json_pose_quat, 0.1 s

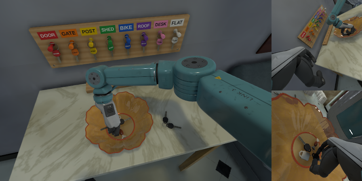R 428 33 6, 8 22 -97, -96 -25 -13, 9, tips 17 29 107, 18 63 108, 6 43 65. L 451 400 238, -1 0 -100, -80 61 1, 20, tips 17 -22 106, 17 -72 108, 6 -44 74. Base. Head -13 49. Camera 175 -17 504, 64 -14 -75, -22 -98 0
{"right": {"position": [0.428, 0.033, 0.006], "rotation": [0.113, -0.790, 0.601, 0.037], "gripper": 0.009, "thumb": [0.017, 0.029, 0.107], "index": [0.018, 0.063, 0.108], "middle": [0.006, 0.043, 0.065]}, "left": {"position": [0.451, 0.400, 0.238], "rotation": [0.002, 0.444, -0.896, -0.002], "gripper": 0.020, "thumb": [0.017, -0.022, 0.106], "index": [0.017, -0.072, 0.108], "middle": [0.006, -0.044, 0.074]}, "base": [0.000, 0.000, 0.000], "head": [-0.219, 0.854]}

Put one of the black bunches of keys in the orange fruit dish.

{"right": {"position": [0.429, 0.030, 0.005], "rotation": [0.122, -0.790, 0.600, 0.031], "gripper": 0.005, "thumb": [0.017, 0.031, 0.105], "index": [0.018, 0.059, 0.106]}}
